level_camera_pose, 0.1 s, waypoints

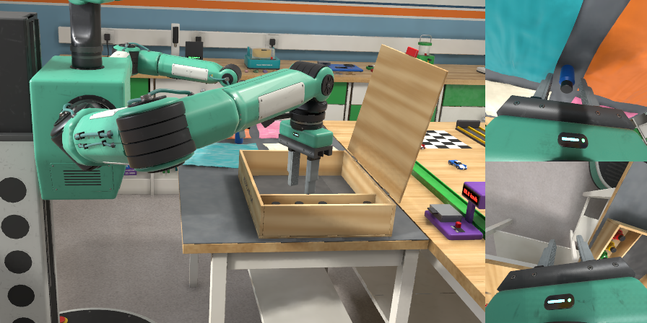R 138 423 1102, 1 100 1, -56 0 83, 42. L 18 588 2019, 21 98 5, -25 1 97, 53. Base. Camera 628, 2 33 94, 100 -5 0
R535606525501600501444500583042 L504647755521598505475501597053 B500500500

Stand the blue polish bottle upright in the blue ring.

L504648755521598505475500597052
